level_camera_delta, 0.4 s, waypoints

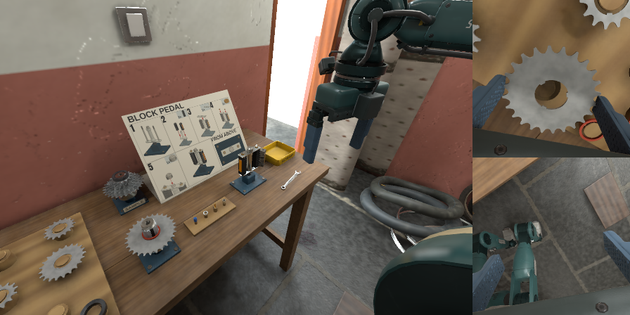R 187 205 333, 0 100 0, 91 0 41, 110. L -564 436 102, 0 100 0, 90 0 -43, 97. Base. Camera 509, 0 56 83, 100 0 0

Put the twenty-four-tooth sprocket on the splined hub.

R500500500 L635455578500529501490 B500500500
